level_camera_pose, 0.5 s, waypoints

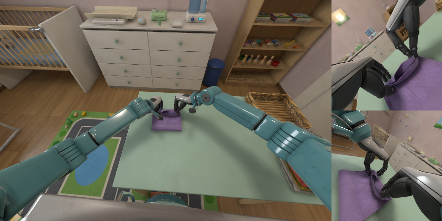R 60 541 421, -25 97 -8, -59 -9 80, 0, tips 14 42 126, 21 49 125, 2 51 127. L -36 566 443, 15 98 15, -26 18 -95, 23, tips 15 -26 124, 21 -64 126, 4 -64 125. Base. Camera 1375, 0 79 61, 100 0 0
R515635355475597492441491580000t500500500i500500500m500500500 L491642361515598515474518405023t500500500i500500500m500500500 B500500500

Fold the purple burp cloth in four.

Rt504531487i498481491m503488493 L491642360513599509473513404005t500491500i500511500m500510500
